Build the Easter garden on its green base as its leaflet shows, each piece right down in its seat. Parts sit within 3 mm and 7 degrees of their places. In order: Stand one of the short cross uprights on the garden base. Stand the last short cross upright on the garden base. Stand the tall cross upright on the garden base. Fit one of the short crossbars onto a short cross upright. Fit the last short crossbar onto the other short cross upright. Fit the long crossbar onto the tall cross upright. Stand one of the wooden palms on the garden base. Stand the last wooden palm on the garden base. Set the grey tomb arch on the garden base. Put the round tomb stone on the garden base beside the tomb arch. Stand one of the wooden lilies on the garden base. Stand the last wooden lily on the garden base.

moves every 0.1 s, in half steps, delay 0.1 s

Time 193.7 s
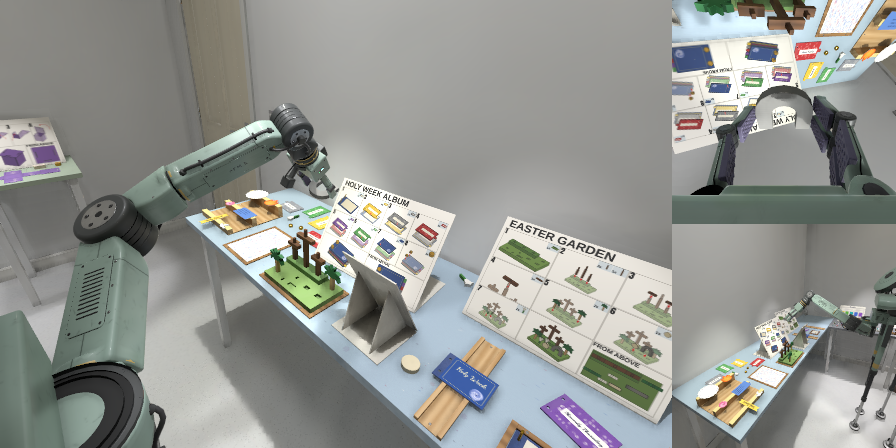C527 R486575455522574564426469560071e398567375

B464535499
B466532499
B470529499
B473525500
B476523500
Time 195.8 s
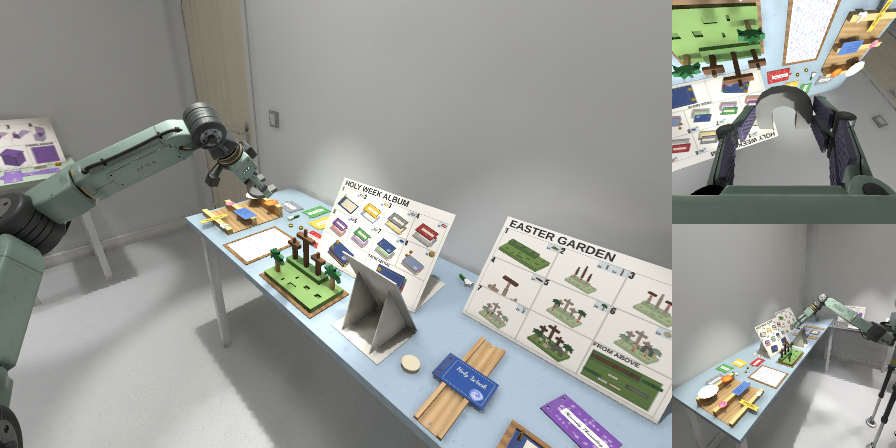C527 R449576456523573564432465565071e363568376

R510516495511534518500
R510516495513534519500e486510498
R510516495513534519500e487506497
R510516495513534519500
R508516494514534517500
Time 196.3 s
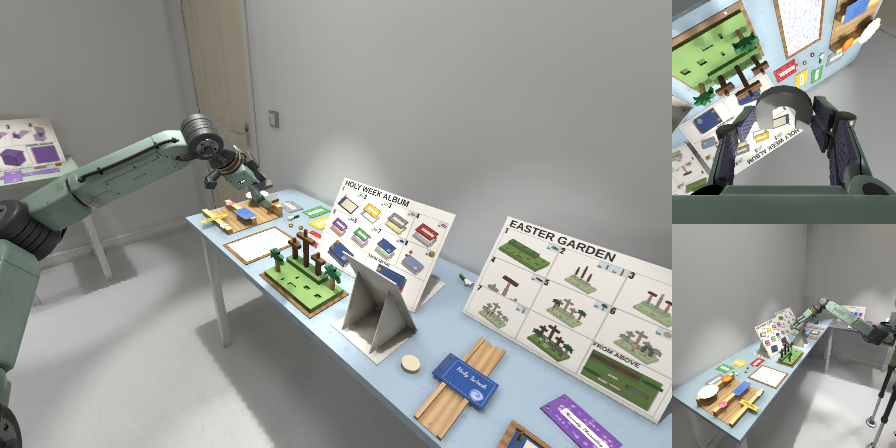C527 R452580454531571563461449577071e359571376

R511516494514532517500
R510516495516532519500
R511516494516532519500
R508516494517532517500e487508497
R510516495517532517500
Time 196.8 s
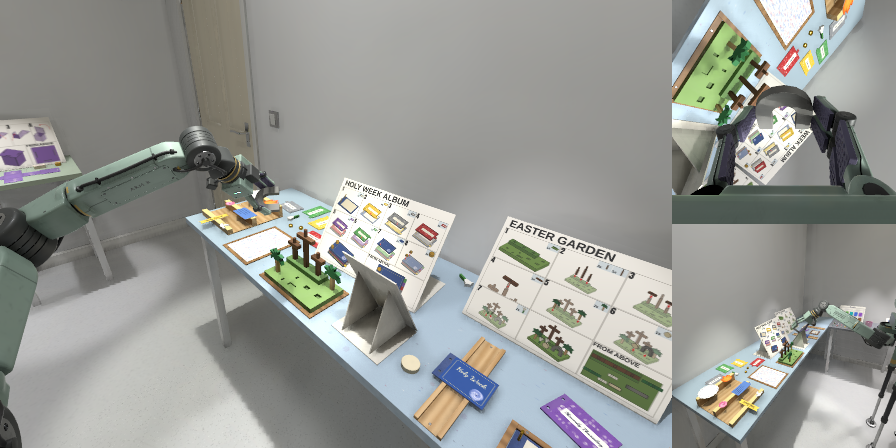C527 R454584453537569562494435576071e356575376

R510516495517532517500
R510518495518532519500
R510516495518532519500
R508516494518530519500
R511516494520530517500
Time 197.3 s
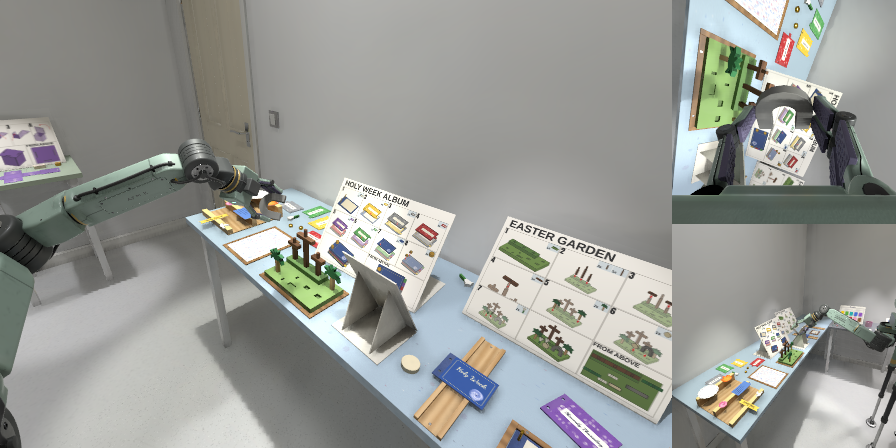C527 R457588452544565561525425562071e353578376

R511518494520530517500e485512495
R511518494520530517500e490508496
R514526491522530517500
R517536486524528518500
R520544483525528517500
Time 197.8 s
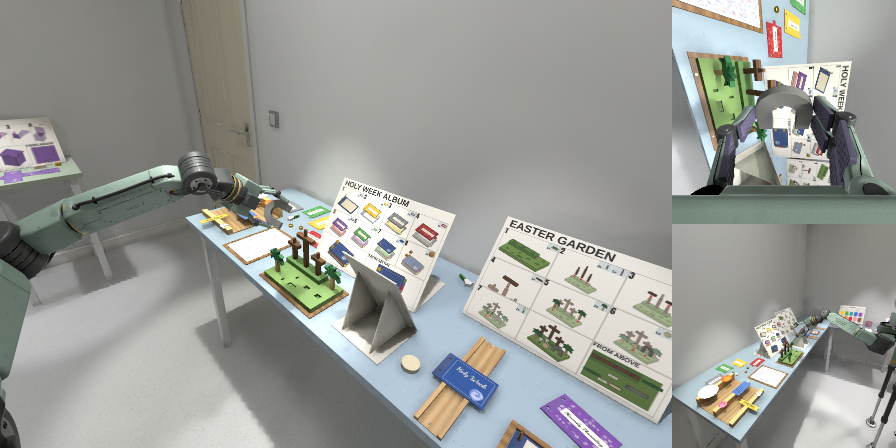C527 R460593450550562560551422537071e351582375

R523546480524526518500
R523548480524526518500
R523548480525526519500e491512498
R523550480527526518500e491514498
R523550480527524518500e497512500
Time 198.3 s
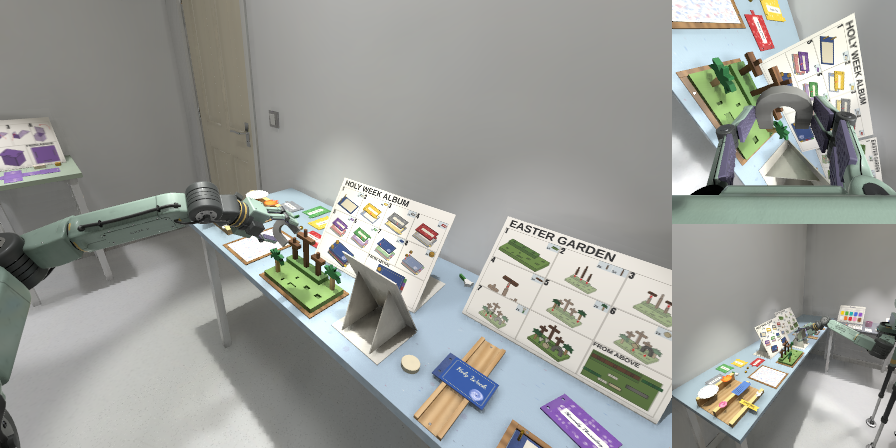C527 R466606444556556561570429502071e348588375

R521546481527524518500
R520544483528524519500
R516536485527524518500
R516532485528524516500
R515530486528524516500
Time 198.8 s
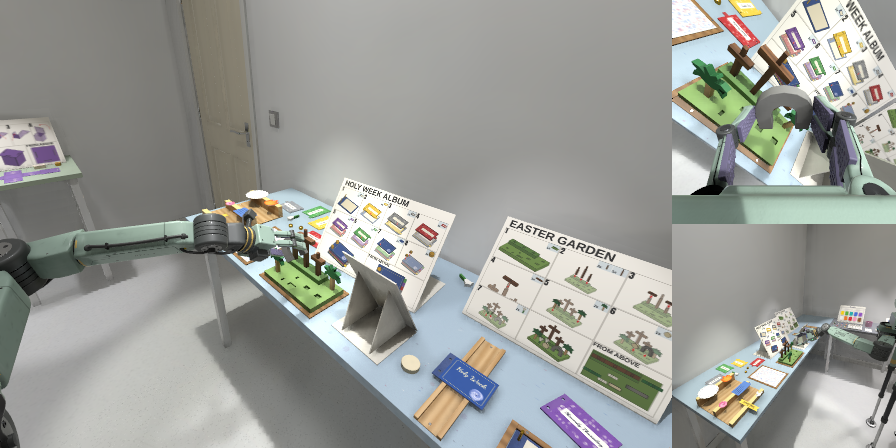C527 R471616440559551562577442474071e348590375

R513530488530522518500
R513528488530520518500
R513528488531520516500
R513528488531522516500
R513530488530520518500
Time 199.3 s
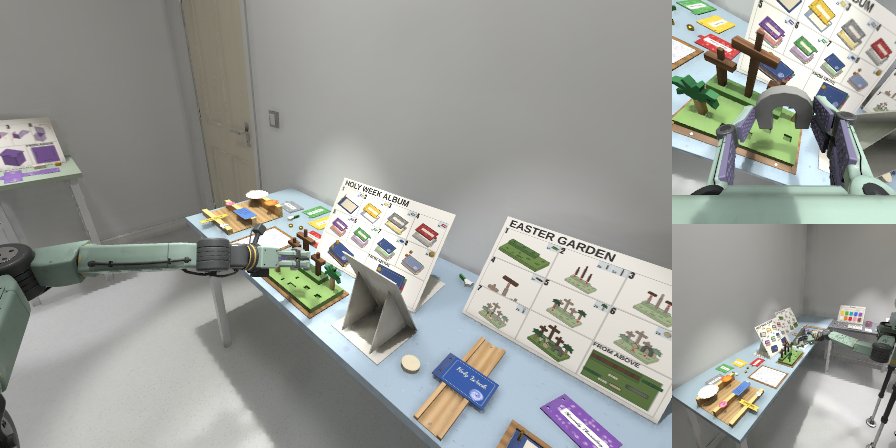C527 R474624437564544563577465446071e348593375

R513528488530520518500
R513530488531518516500
R517534493527516515500
R518540500519512511500
R522546511513506506500
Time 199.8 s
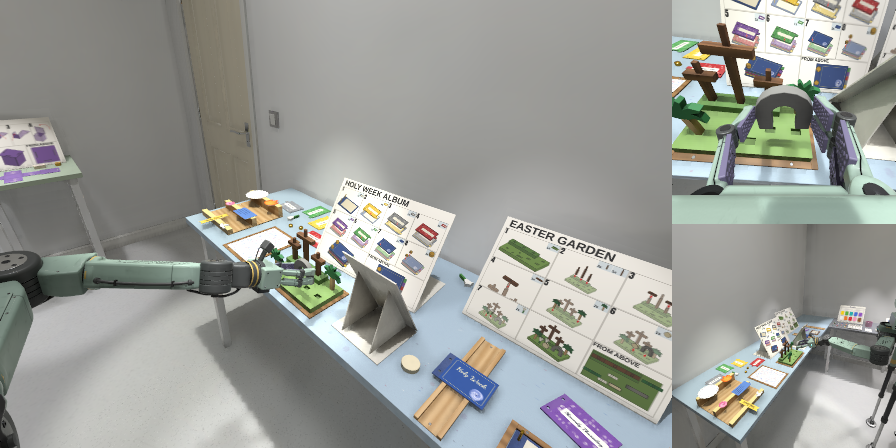C527 R478633434569538562568496427071e349598377

R522550517506502502500
R519542514
R511528509
R503512505500500500500
R502504501
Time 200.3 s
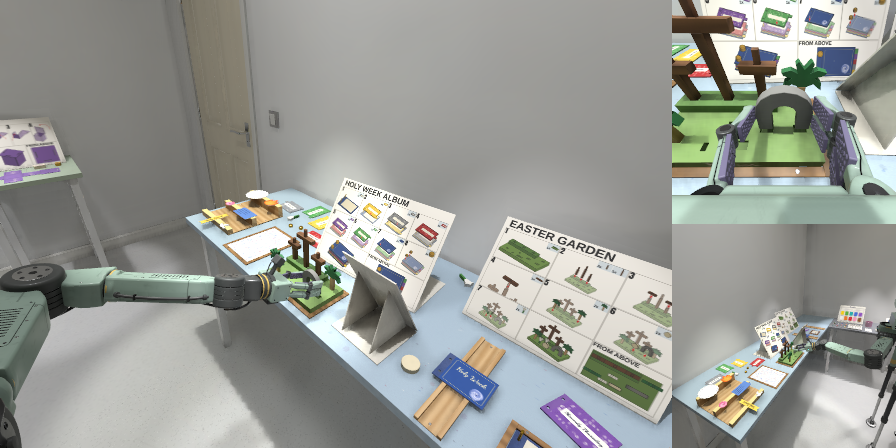C527 R483643438569537562567500426071e354606379

hold
hold
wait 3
R500502500
R500506500
R500508500
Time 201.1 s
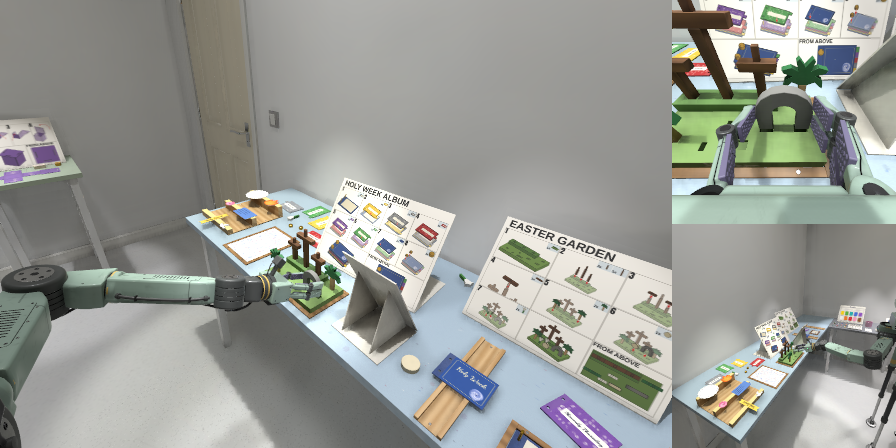C527 R483643437569537562567500426071e354606379

R500508500
R500508500
R500506500
R500506500
R500506500
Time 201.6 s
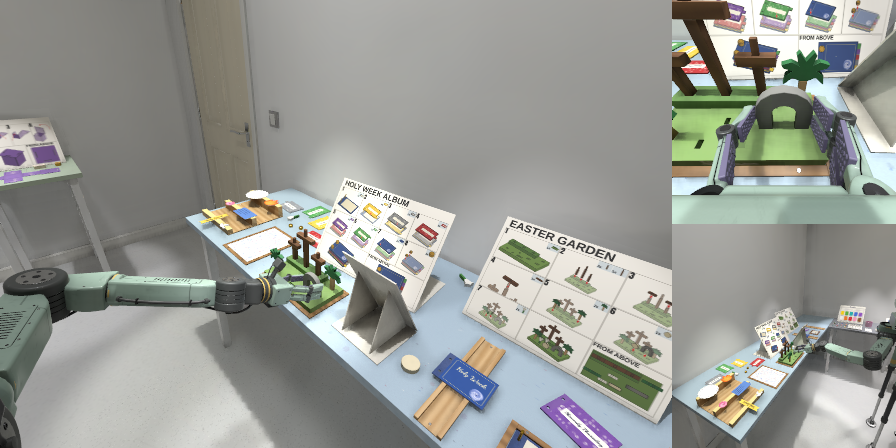C527 R483645437569537562567500426071e354608379

hold
R500504500
hold
hold
R500504500
R500508500
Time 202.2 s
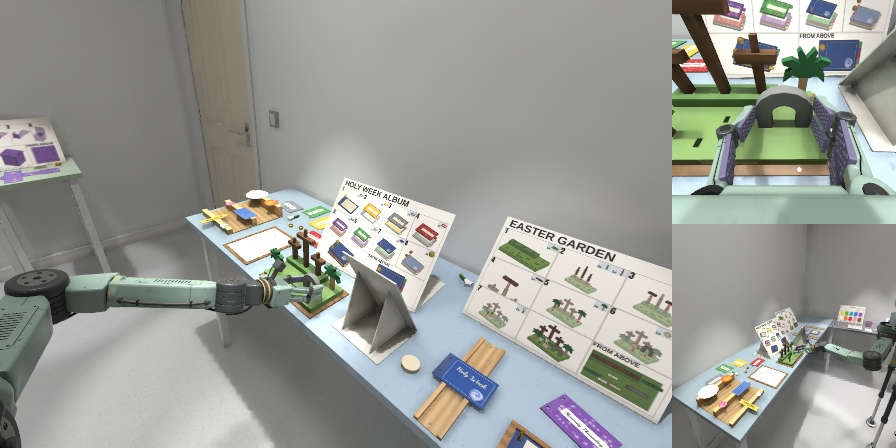C527 R483646438569537562567500426071e354609378

R500508500
R500506500
hold
hold
hold
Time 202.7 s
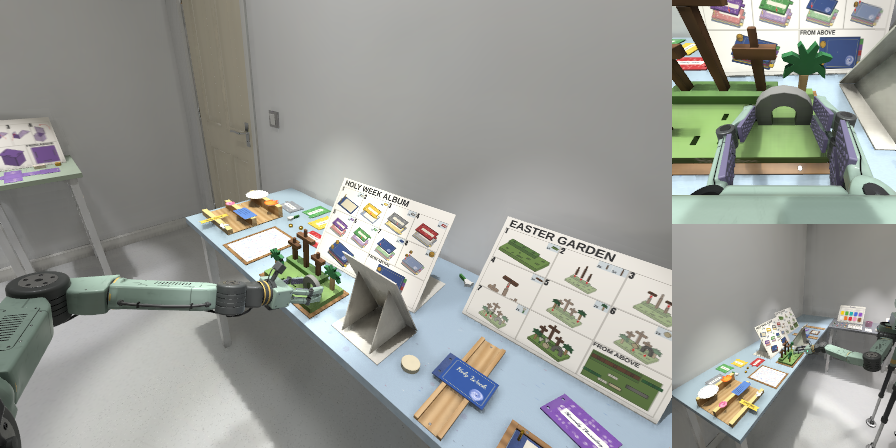C527 R483647438569537562567500426071e354610378

R500500500500500500510
R500500500500500500508
hold
hold
R497498497
R491496492
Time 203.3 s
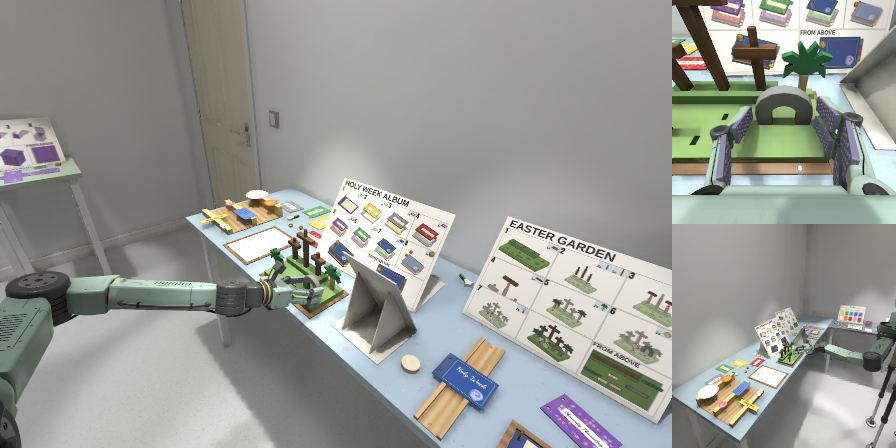C527 R483647438569537562567500426079e354610378

R482490484
R471480475
R464468469500500500497
R462458464
R470462471500500500490
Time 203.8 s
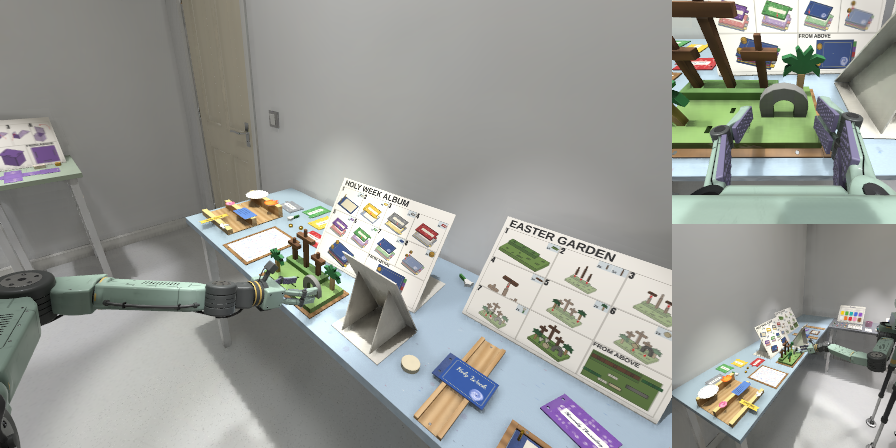C527 R477643433569536562567500426077e348607375

R482474481
R492484488494498498489
R502490486487494494500
R506492481479490490500
R509492474472488486500
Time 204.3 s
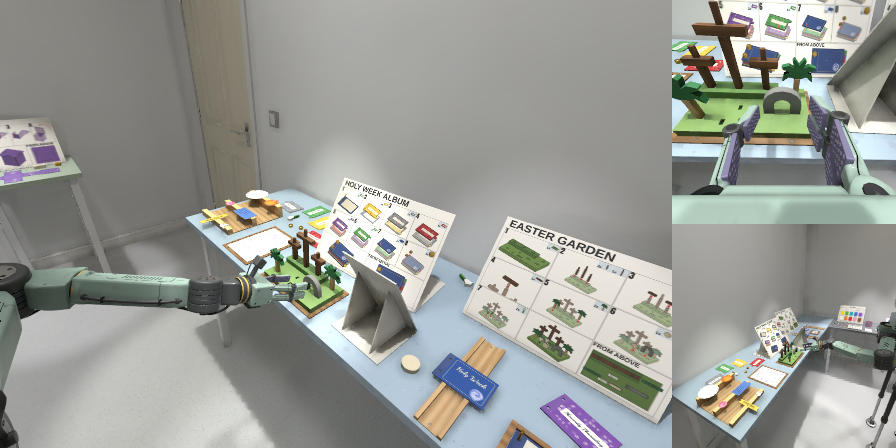C527 R473637427569538562569493428062e343601373

R511490472468486485500
R512490471466484484500e510518506
R513490469466482484500e512522508
R512490468466482484500e512518508
R511488469468482485500
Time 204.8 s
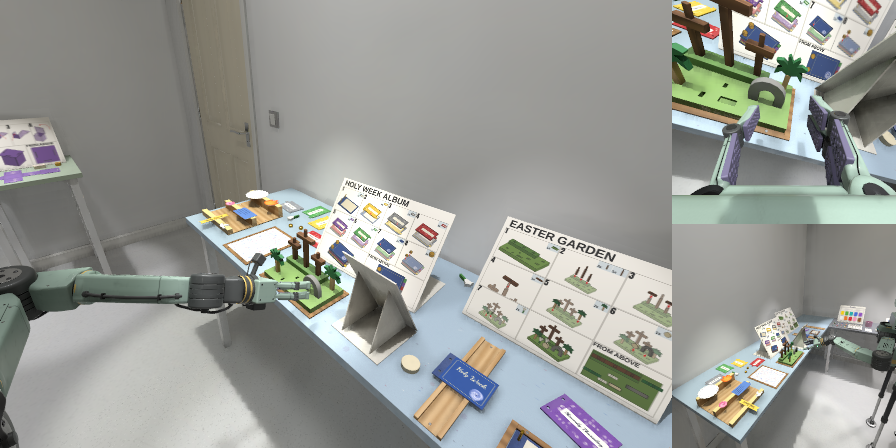C527 R476635420566545559574467442062e345604374

R512490468468480485500
R512488471469480484500
R512490471469480484500
R511490469468480485500
R512490468469478487500
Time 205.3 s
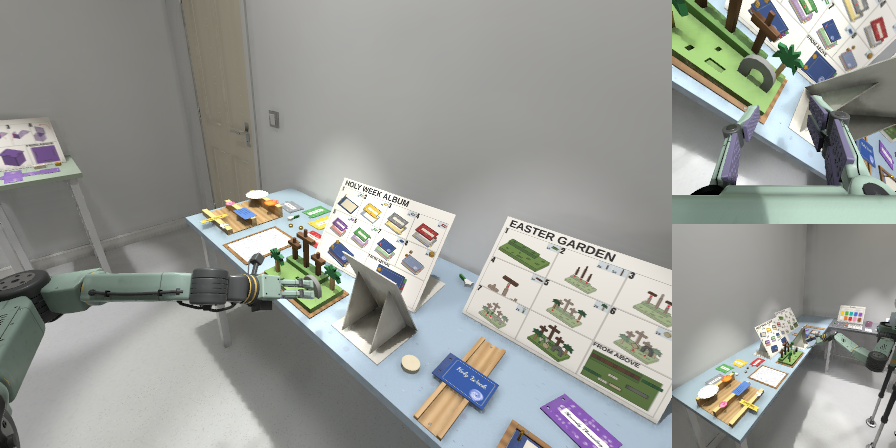C527 R479631411563554556576441471062e351609377

R512488471469478487500
R512490471469478487500
R511490469469476487500
R511490469471476488500
R512488468469476487500
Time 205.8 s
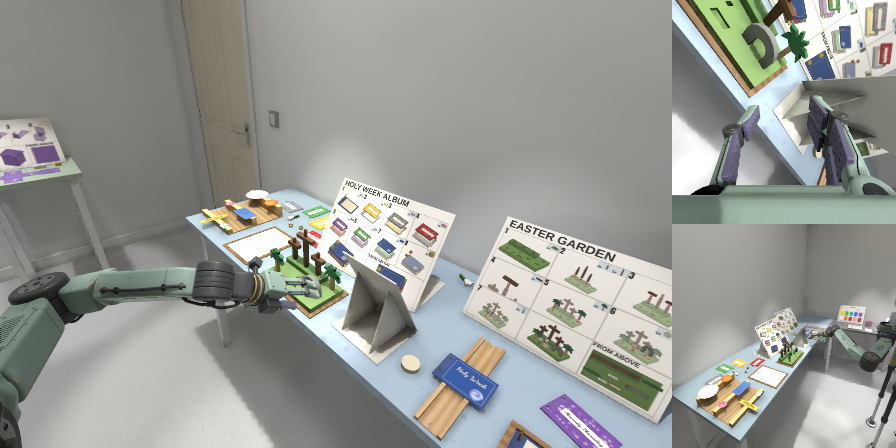C527 R481629404559560553571430501062e357612380

R512490471471476488500
R512490471471474488500
R512488471471474488500e539498513
R512490468471472488500
R511490469472472489500
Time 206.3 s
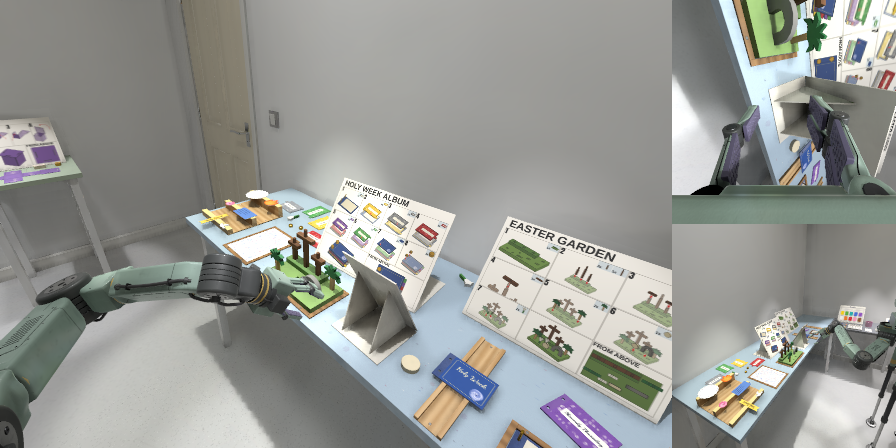C527 R484626396555567549558427535062e367614383

R511488469474472491500
R511490469474474491500
R512490471474472491500
R512490471472470489500
R513490469474470491500
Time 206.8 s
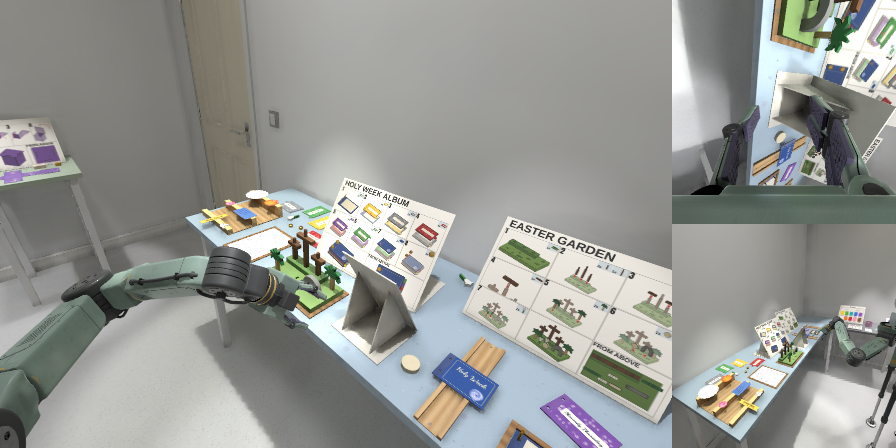C527 R487623388550574545539434564062e377615386

R511492469475470492500
R512496471477470493500e536478507
R514500472477468493500e528460508
R515502471477466493500e529450506
R515502471477466493500e527454505
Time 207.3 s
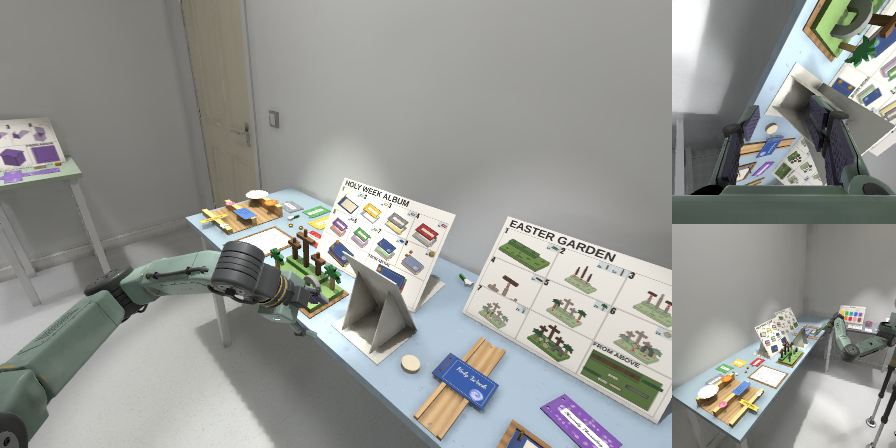C527 R490622381544580541514449585062e388611387

R511504478483474496500e524470503
hold
R503500497497496500500
hold
hold
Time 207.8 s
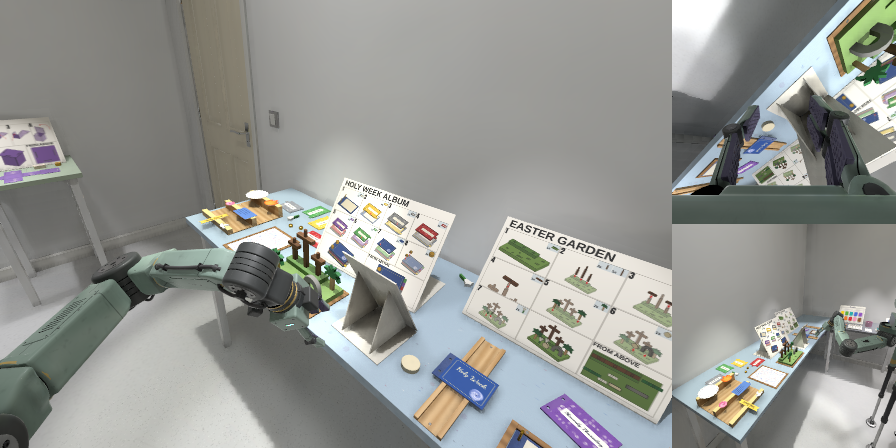C527 R493623376539583539496459591062e392605388

R506502490491488498500e504474501
R511504478483474496500e519462503
R515504471481466494500e524448500
R515506471480464496500e531458498
R514504472480462496500e535464496
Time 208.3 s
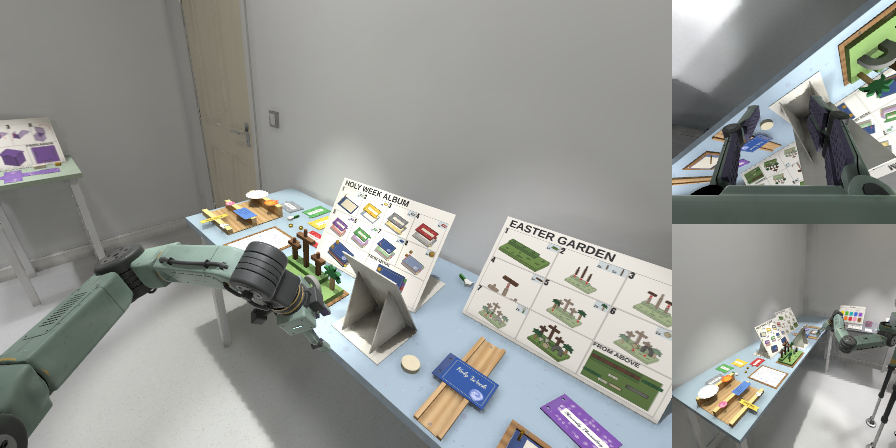C527 R495623372535586537478470593062e397595388

R514504472483464496500e531462495
R514502472484464497500e531464495
R515502471484464497500e541478493
R515504473484464497500e533470492
R514506472484462497500e532468491
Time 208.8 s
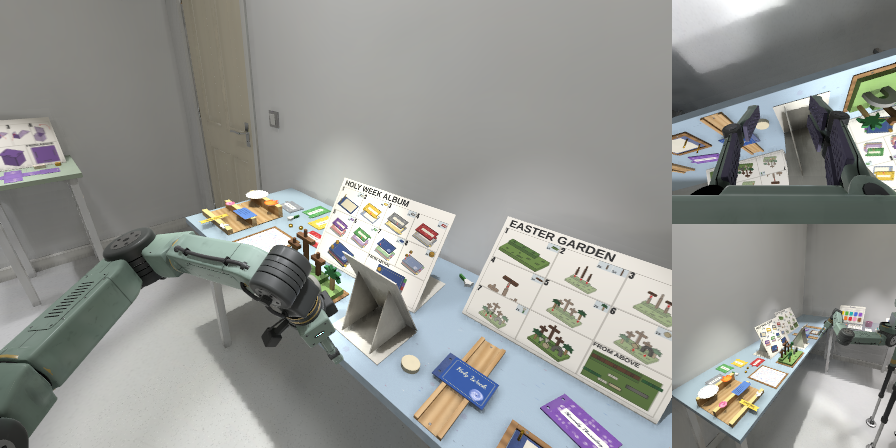C527 R498624365527590534450483585062e404589387

R514502472484462497500e535478490
R515504471486462498500e533474489
R515504473489462498500e532460485
R514502472489462498500e534470485
R514502472489460498500e536490489
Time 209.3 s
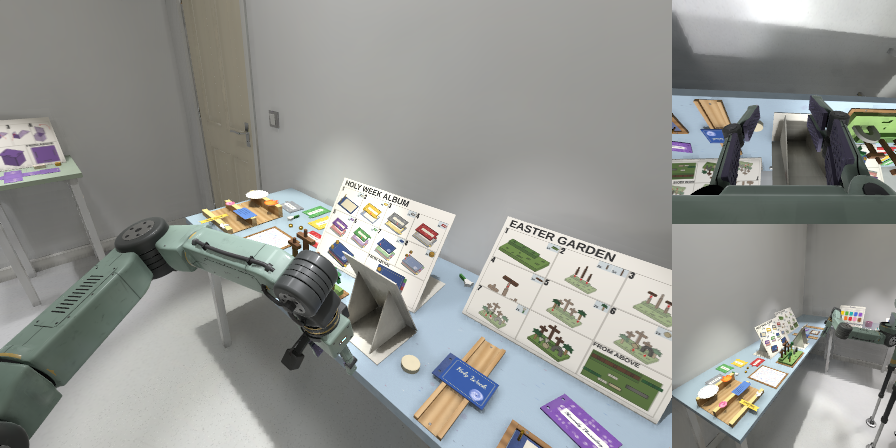C527 R502625358517594530422495562062e415579383

R515504471489460498500e539498489
R514504472490462499500e537496487
R515504473490462499500e537498487
R515504471492460501500e538488483
R515504471492460501500e531468479
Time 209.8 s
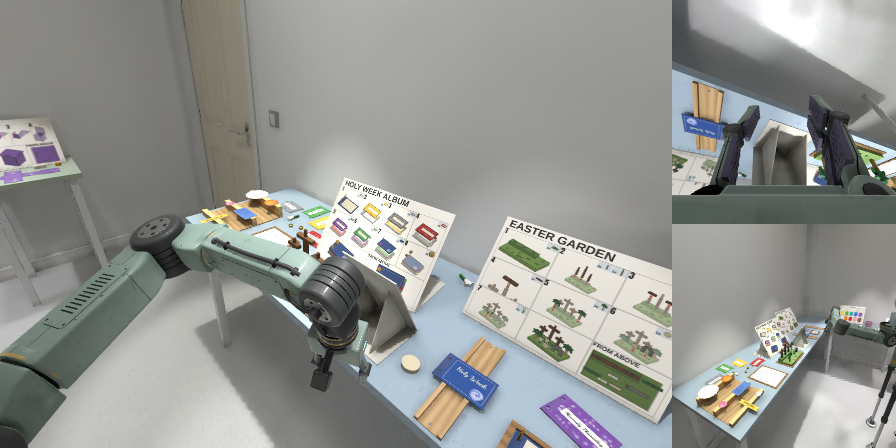C527 R506626350509596525405500531062e425578380

R514502472493460499500e531466477
R515502476494460500500e530482481
R523506486494466500500e533498483
R534508500496472502500
R550510528497484500500
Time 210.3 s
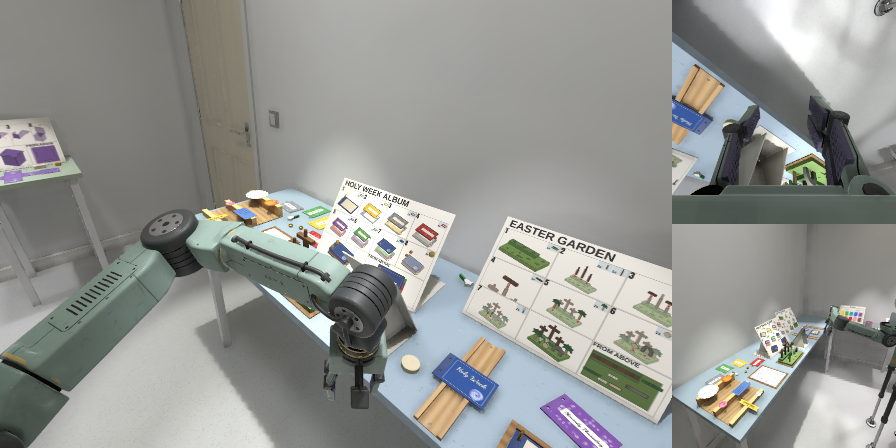C527 R510627345500598522400501500062e431574376

R567514550500492500500
R576516566
R577516570e540514479
R577514570e544514474
R579516574e552516468
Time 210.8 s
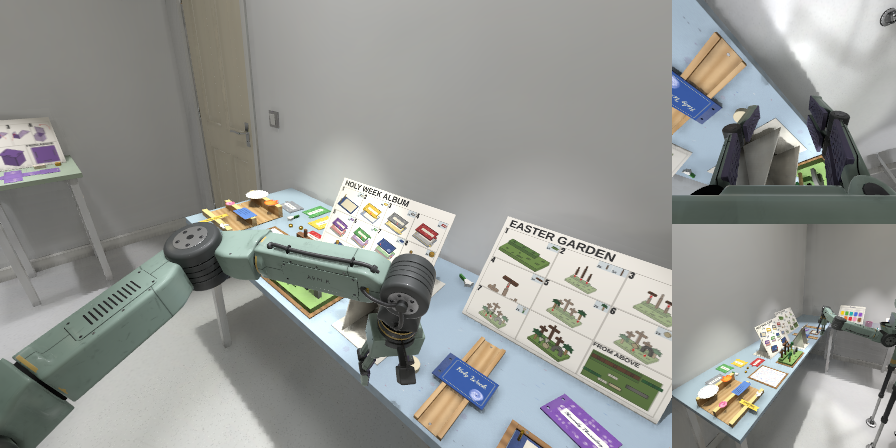C527 R527630357497598520400499491062e442578371

R580518572e558520460
R576520568e556522456
R558530553e547528464
R538540538e531526477
R519538521
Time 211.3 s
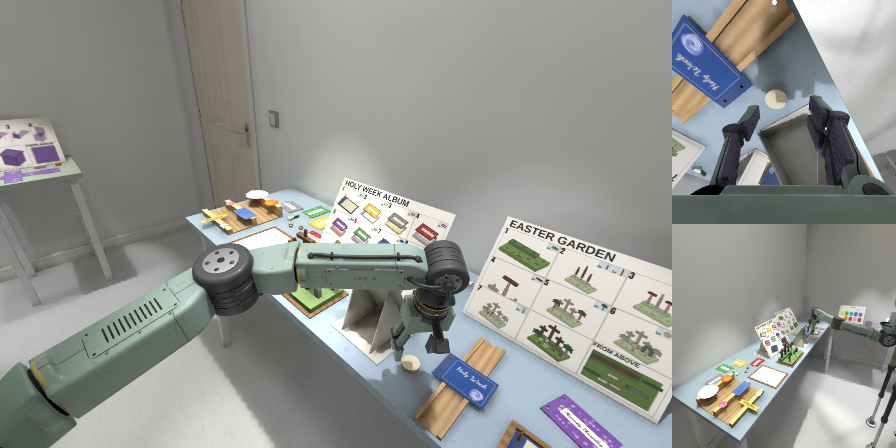C527 R546637374497598520400499491062e458585360

R508528509
R502516501
hold
hold
hold
